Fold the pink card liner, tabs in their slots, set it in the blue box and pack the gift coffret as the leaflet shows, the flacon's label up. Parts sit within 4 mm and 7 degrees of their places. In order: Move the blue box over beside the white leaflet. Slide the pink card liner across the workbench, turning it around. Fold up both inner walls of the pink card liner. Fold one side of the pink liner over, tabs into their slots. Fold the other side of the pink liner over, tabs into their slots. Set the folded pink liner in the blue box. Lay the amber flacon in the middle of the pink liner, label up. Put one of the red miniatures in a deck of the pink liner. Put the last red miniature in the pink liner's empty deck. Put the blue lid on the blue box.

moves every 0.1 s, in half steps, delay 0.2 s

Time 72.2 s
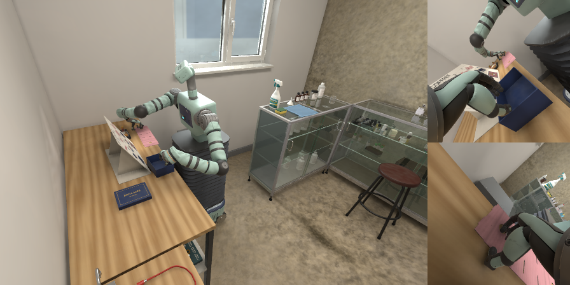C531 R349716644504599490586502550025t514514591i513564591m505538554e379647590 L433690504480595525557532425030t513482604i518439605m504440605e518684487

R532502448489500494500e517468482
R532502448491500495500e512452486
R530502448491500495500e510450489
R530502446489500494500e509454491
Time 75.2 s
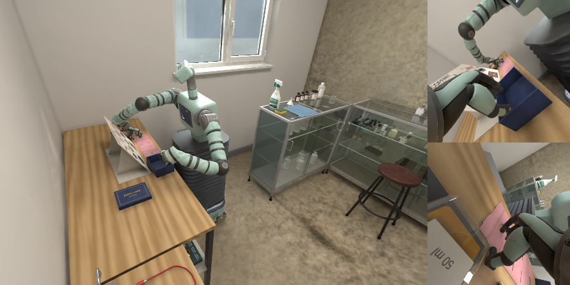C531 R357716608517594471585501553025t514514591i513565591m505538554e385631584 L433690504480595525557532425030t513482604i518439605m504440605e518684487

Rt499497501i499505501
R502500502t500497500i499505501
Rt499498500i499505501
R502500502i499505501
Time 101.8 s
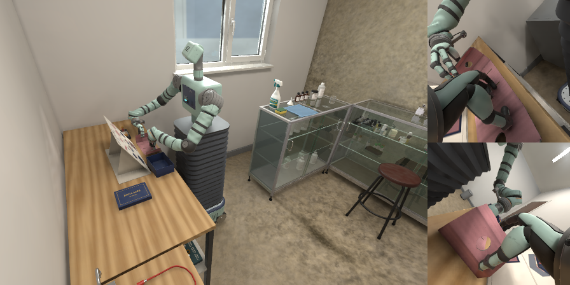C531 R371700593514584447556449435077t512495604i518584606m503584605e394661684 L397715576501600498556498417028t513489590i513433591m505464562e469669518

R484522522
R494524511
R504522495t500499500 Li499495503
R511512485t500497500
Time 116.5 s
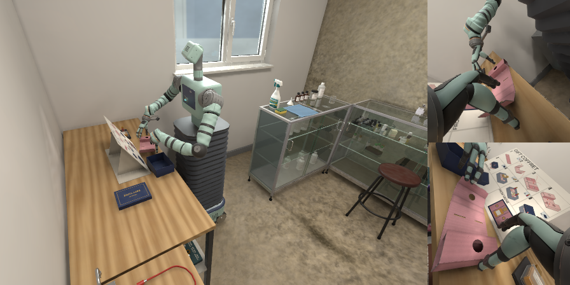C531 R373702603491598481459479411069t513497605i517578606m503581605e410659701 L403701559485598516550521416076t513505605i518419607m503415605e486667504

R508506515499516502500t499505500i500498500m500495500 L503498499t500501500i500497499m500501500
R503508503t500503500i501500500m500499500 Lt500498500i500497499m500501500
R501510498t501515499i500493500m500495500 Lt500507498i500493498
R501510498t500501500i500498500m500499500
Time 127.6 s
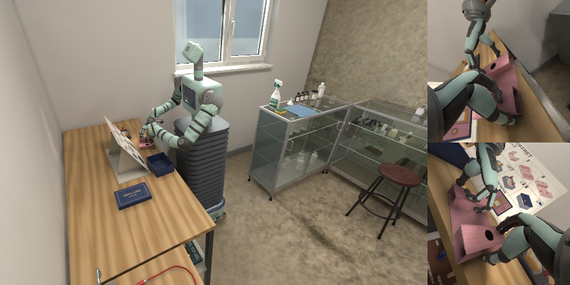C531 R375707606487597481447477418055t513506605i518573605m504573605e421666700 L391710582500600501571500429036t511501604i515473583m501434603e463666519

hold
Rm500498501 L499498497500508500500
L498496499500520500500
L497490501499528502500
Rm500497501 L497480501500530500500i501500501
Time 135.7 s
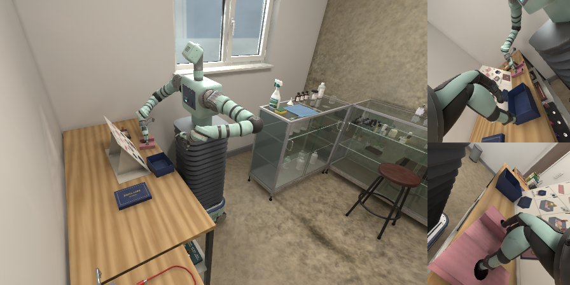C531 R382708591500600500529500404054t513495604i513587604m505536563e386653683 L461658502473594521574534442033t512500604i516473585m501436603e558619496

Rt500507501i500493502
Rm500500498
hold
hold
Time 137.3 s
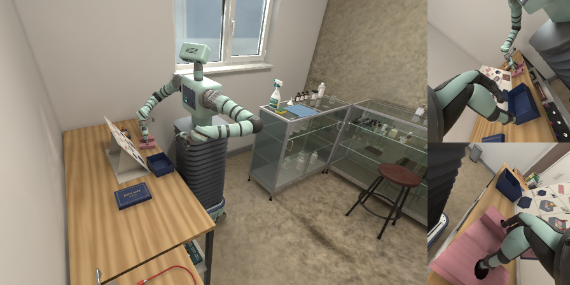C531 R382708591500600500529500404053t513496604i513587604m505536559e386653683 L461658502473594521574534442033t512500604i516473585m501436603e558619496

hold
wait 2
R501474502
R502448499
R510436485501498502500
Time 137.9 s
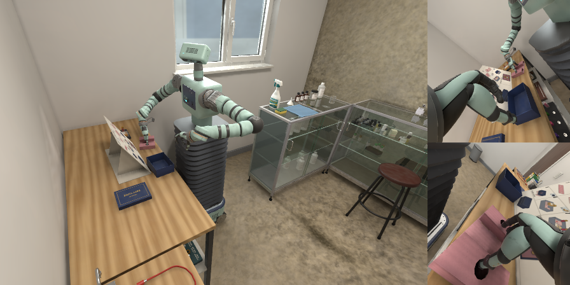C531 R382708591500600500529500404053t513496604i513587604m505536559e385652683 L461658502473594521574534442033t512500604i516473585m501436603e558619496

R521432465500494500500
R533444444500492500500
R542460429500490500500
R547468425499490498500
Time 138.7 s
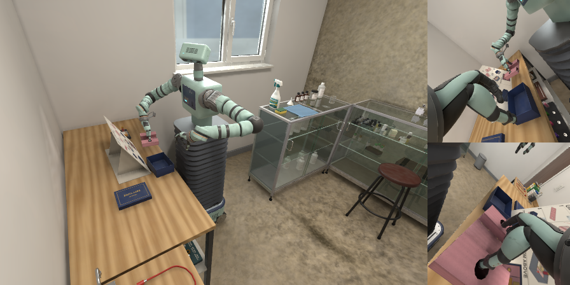C531 R395688568500600501539501408053t513496604i513587604m505536559e375650657 L461658502473594521574534442033t512500604i516473585m501436603e558619496

R547486422499488498500
R547492422499490498500
R548498424498490501500e524508413
R548502424498490501500e532508415
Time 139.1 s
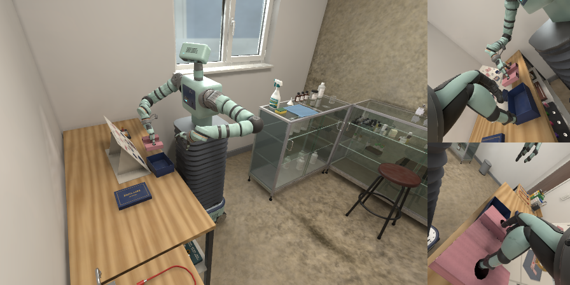C531 R406685550500600501547501412053t513496604i513587604m505536559e376650636 L461658502473594521574534442033t512500604i516473585m501436603e558619496

R547506422497490499500
R544506424497490499500
R542508429498490501500
R535506445498492501500
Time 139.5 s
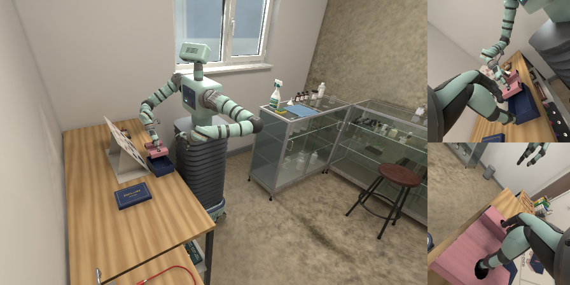C531 R416686532500600501554501416053t513496604i513587604m505536559e384650617 L461658502473594521574534442033t512500604i516473585m501436603e558619496

R525504463497494499500
R511500482
hold
hold
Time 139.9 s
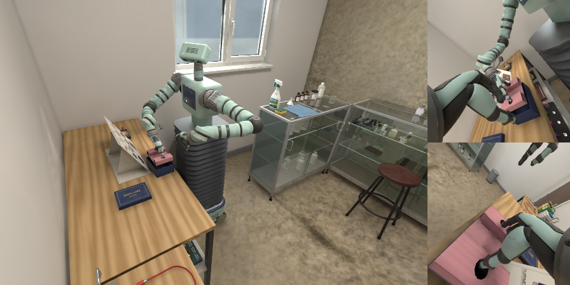C531 R423688520500600501559501419053t513496604i513587604m505536559e390649608 L461658502473594521574534442033t512500604i516473585m501436603e558618496

R500498504
hold
hold
R500498500497500502500
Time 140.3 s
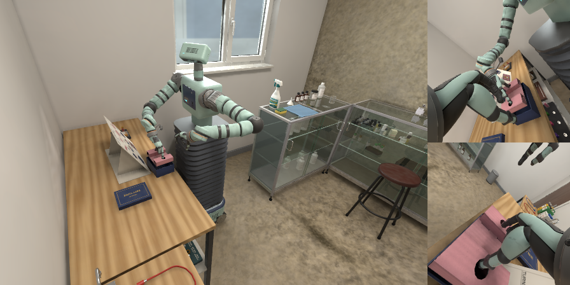C531 R423688520500600500559500419053t513496604i513587604m505536559e390649608 L461658502473594521574534442033t512500604i516473585m501436603e558619496

R500498500493500504500
R498498501490500503500
R498500501490500503500
R501502502490502503500
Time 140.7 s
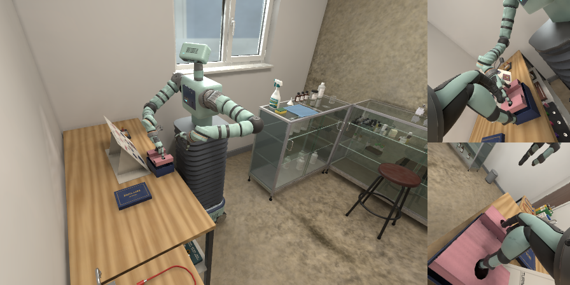C531 R423688519498600496559498419053t513496604i513587604m505536559e390650609 L461658502473594521574534442033t512500604i516473585m501436603e558619496

R502506503489500504500
R502508503
R500510504
R501506506
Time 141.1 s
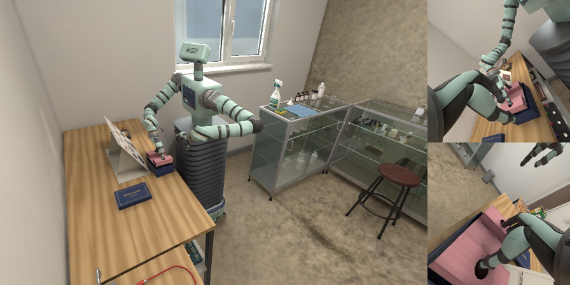C531 R423690519496599489559494420053t513496604i513587604m505536559e390653612 L461658502473594521574534442033t512500604i516473585m501436603e558619496

R501504509
R502504511
R503504512
R501506509
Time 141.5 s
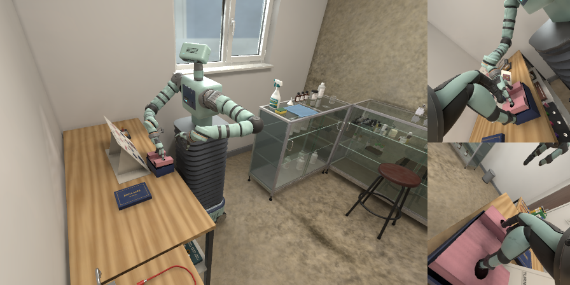C531 R423692520496599489559494420053t513496604i513587604m505536559e390654613 L461658502473594521574534442033t512500604i516473585m501436603e558619496

R500510504
R501514502
R501514502
R500512500505500497500
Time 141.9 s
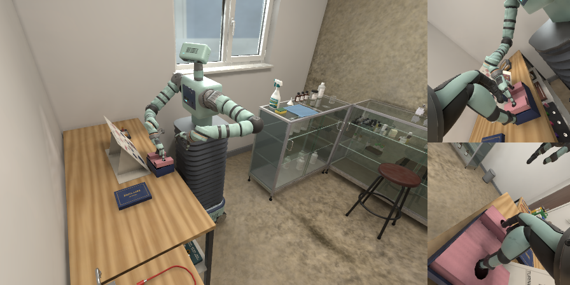C531 R423695521496599489559494419053t513496604i512587604m505536559e391656614 L461658502473594521574534442033t512500604i516473585m501436603e558619496

R499512498511500496500
R498514497513500495500
R499516498513500495500
R500524500510502497500
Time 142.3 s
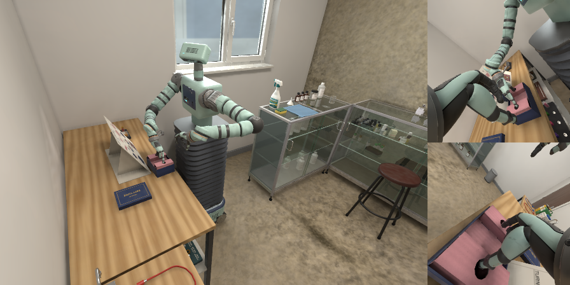C531 R423698520499600496559498419053t513496604i512587604m505536559e392655611 L461658502473594521574534442033t512500604i516473585m501436603e558619496

R500528500
R499526503502500499500
R500522504
R501514502
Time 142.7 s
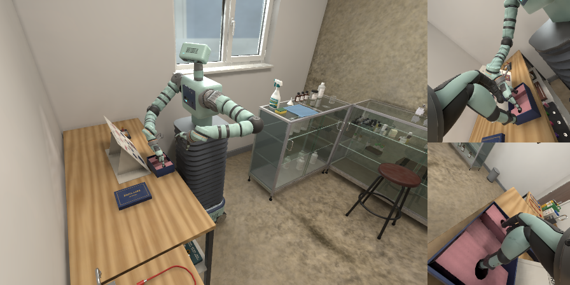C531 R423705520501600501558501419053t513496604i512587604m505536559e395656609 L461658502473594521574534442033t512500604i516473585m501436603e558619496

R501508502
hold
hold
hold
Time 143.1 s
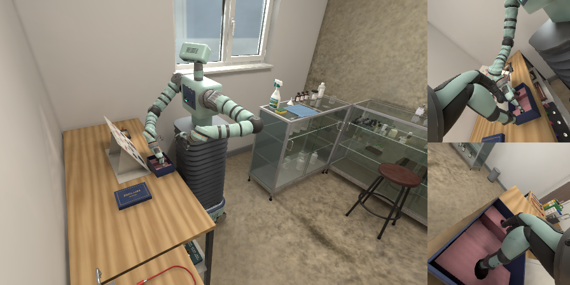C531 R423707520501600501558500419053t513496604i512587605m505536559e396656609 L461658502473594521574534442033t512500604i516473585m501436603e558619496

E492499
E468496
E435493
E407489
E394488
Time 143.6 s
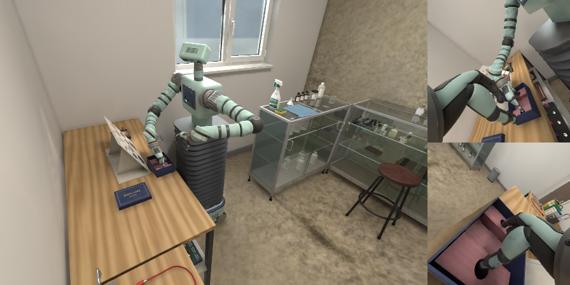C531 R423707520501600501558500419053t513496604i512587604m505536559e396656609 L461658502473594521574534442033t512500604i516473585m501436603e558619496

E401488
Ri500496501m500500499 E428491
hold
hold
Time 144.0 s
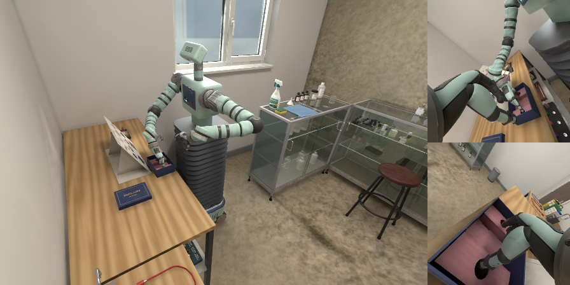C531 R423707520501600501558500419053t513496604i512587604m505536559e396656609 L461658502473594521574534442033t512500604i516473585m501436603e558619496

hold
hold
hold
hold
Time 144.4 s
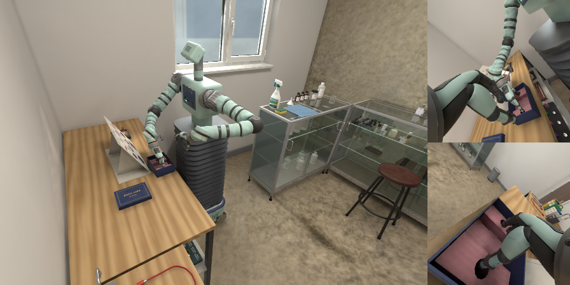C531 R423707520501600501558501419053t513496604i512587604m505536558e396656609 L461658502473594521574534442033t512500604i516473585m501436603e558619496

hold
Rt500503501i500498501
Rt500499500i500499500
Ri500501500
Rt500499500i500501500
Rt500499500i500503499
Rt500498500i500503499
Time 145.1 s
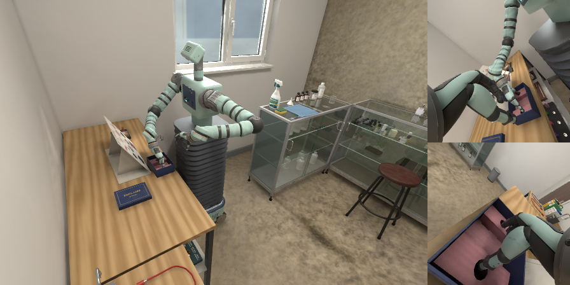C531 R423707520501600501558500419056t513494604i512588604m505536558e396656609 L461658502473594521574534442033t512500604i516473585m501436603e558619496

Rt500494499m500500502
Rt500496499i501500500m500500503
Rm500500503
Rm500500502
Ri500499500
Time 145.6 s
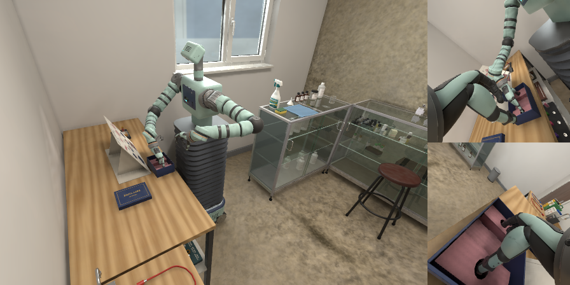C531 R423707520501600501558501419061t513489603i513590603m505536561e396656609 L461658502473594521574534442033t512500604i516473585m501436603e558619496

Rm500500501
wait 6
R501482503
R501456503
R494436517
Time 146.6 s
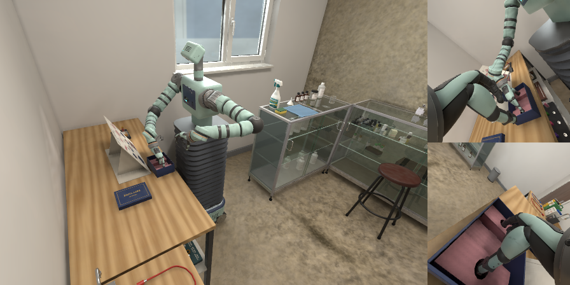C531 R423706520501600501558501419061t513489603i513589604m505536562e396656609 L461658502473594521574534442033t512500604i516473585m501436603e558619496

R484426539
R468438567
R454464596500502500500
R446482612e454508604
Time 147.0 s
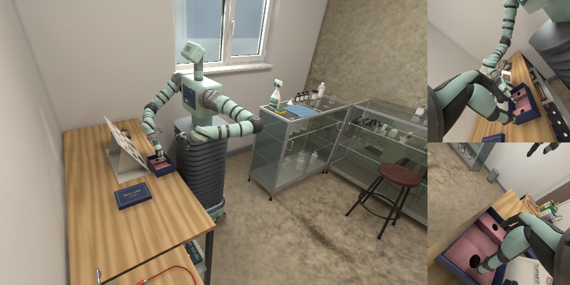C531 R419692528501600501558500419061t513489603i513589603m505536562e386652616 L461658502473594521574534442033t512500604i516473585m501436603e558619496

R446488616
R444490613500502500500
R437490607
R430494604503502499500
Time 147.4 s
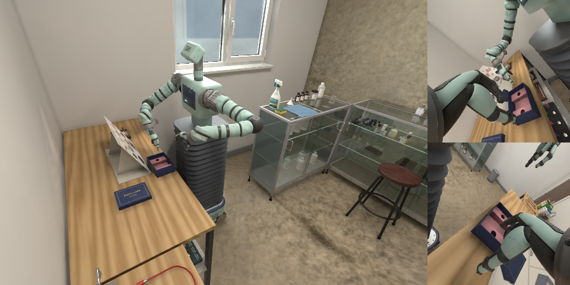C531 R406689552500600500557500418061t513489603i513589603m505536562e377652641 L461658502473594521574534442033t512500604i516473585m501436603e558619497

R423498600e491476602
R415500594e499476595
R409502587e502474583
R403504582500502500500
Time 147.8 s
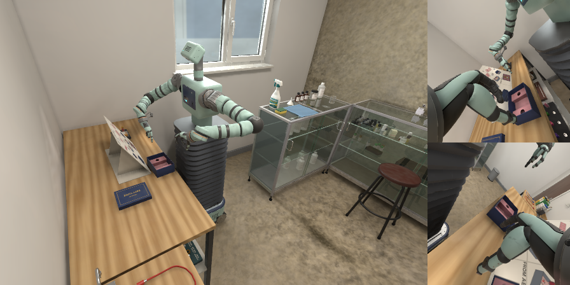C531 R389689574500600500556500417061t513489603i513589603m505536562e375647664 L461658502473594521574534442033t512500604i516473585m501436603e558619496

R398506573
R395508567502502501500
R394508562
R393508562501502503500
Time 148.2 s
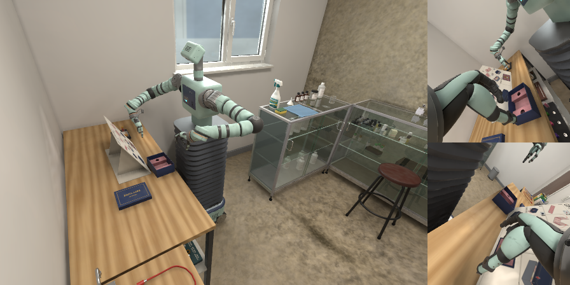C531 R367691590501600500555500416061t513489603i513589603m505536562e375642676 L461658502473594521574534442033t512500604i516473585m501436603e558619496

R393508562
R396508559
R402508555502502501500
R418506547
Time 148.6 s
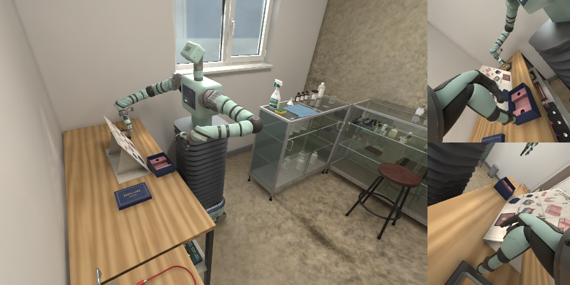C531 R343693603500600500554500416061t513489603i513589603m505536562e374639676 L461658502473594521574534442033t512500604i516473585m501436603e558619496

R440504533501502503500
R464502520
R487500509
hold
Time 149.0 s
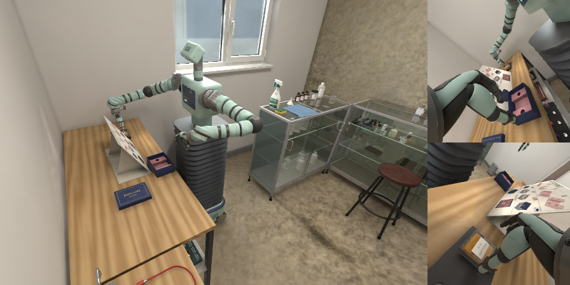C531 R328695611500600500553499415061t513489603i513589603m505536562e372638670 L461658502473594521574534442033t512500604i516473585m501436603e558619497

hold
R502496501500500500500
Rm500500503
R502498501i502500500m499503517
Ri504500501m498521536
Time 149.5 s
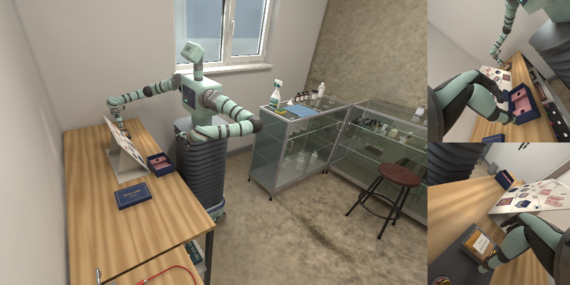C531 R328694611500600500553500415061t513489603i513589603m505536562e371638670 L461658502473594521574534442033t512500604i516473585m501436603e558619497

Rm499542539
Rm499549525
Ri501500500m500532508
Ri501500500m500518500
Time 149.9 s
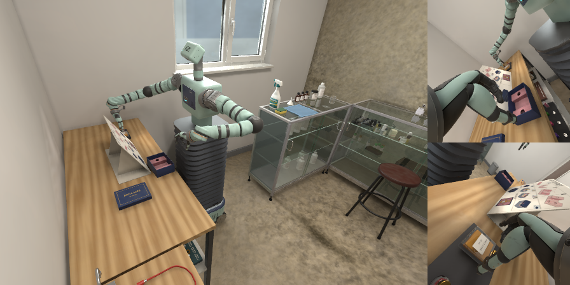C531 R328695611500600500553500415074t513489603i517589604m504562602e371638670 L461658502473594521574534442033t512500604i516473585m501436603e558619497

hold
Rm500505500
R502504501t500506502i500496501m500496500
R501524503t500509502i500497501m500498500
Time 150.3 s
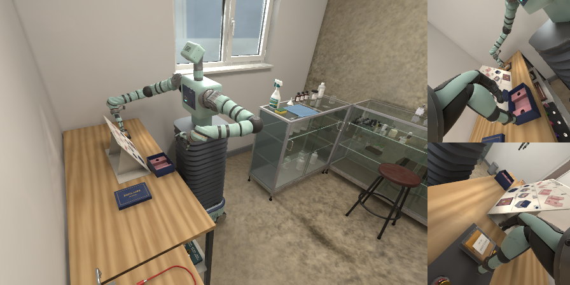C531 R328695611500600500553500415081t513489603i518588605m503588605e371638670 L461658502473594521574534442033t512500604i516473585m501436603e558619497

R499540502t500505501i500501500m500499500
R500542500i500502499m500499500
R501534503t500502501i500501500m500498500
R501516503t500499500i500499500m500497500
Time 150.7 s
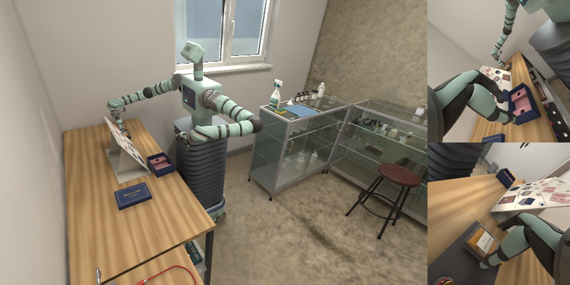C531 R328701611500600500553500415077t513496605i518585606m503587605e372642667 L461658502473594521574534442033t512500604i516473585m501436603e558619497

R502502501t500503500i500501499m500499500
Rt500503500i500501500
Rt500499499i500503499m500499500
Rt500501500i500496500m500496500
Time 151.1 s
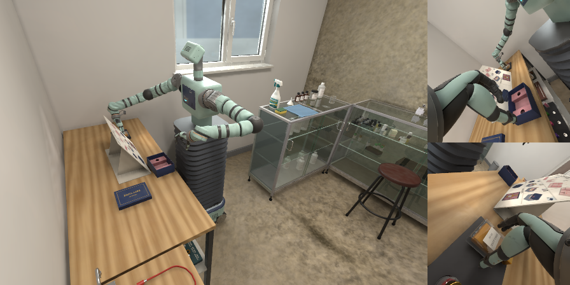C531 R328705612500600500553500415074t513497605i518584606m504584605e373643666 L461658502473594521574534442033t512500604i516473585m501436603e558619497

Rt500507500i500490500m500490500
Rt500512500i500488500m500488500
Rt500511500i500489500m500488500
Rt499500500i501500500m500499500
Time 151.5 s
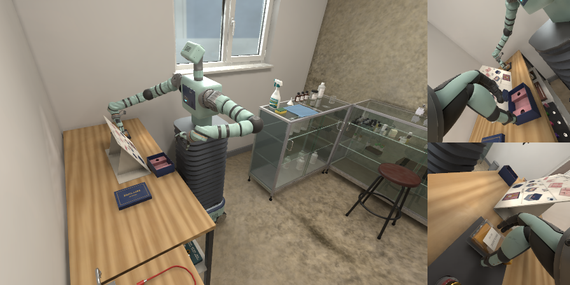C531 R328705612500600500553500415060t513503605i518576606m504576605e373643666 L461658502473594521574534442033t512500604i516473585m501436603e558619497

Rt500504500i500497500m500498500
Rt500512500i500494500m500497500
Rt501517498i499489499m500494499
hold
Rt501516498i500489499m500492499
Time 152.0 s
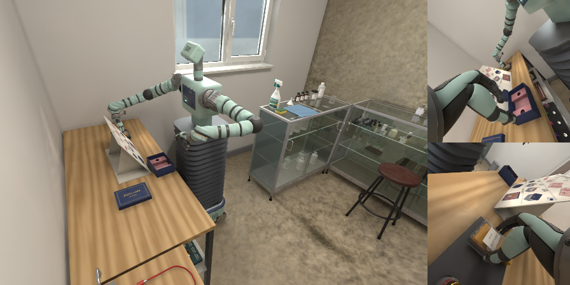C531 R328705612500600500553500415052t513508605i518572605m504572605e373643666 L461658502473594521574534442033t512500604i516473585m501436603e558619497

hold
hold
R504484502
R505468504
R514456509
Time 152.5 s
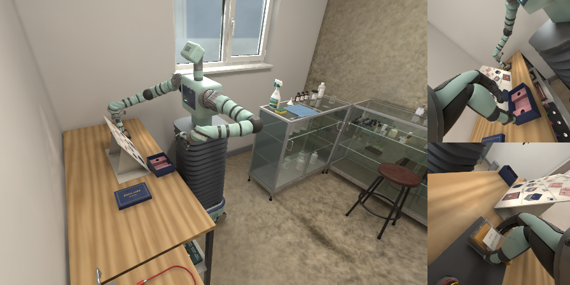C531 R328705612500600500553500415051t513508605i518571605m503572605e373643667 L461658502473594521574534442033t512500604i516473585m501436603e558619497

R523446516
R525448517
R520458514
R512474508
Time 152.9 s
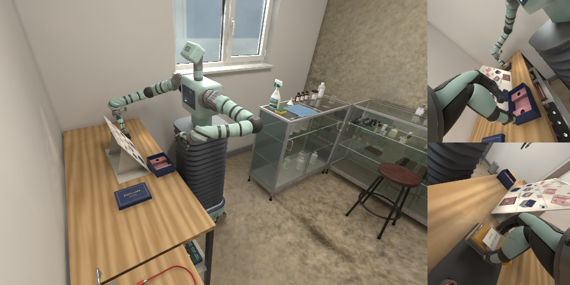C531 R331695614499600500553500415051t513508605i518571605m503571605e373638676 L461658502473594521574534442033t512500604i516473585m501436603e558619497

hold
R502496501
hold
R506496501
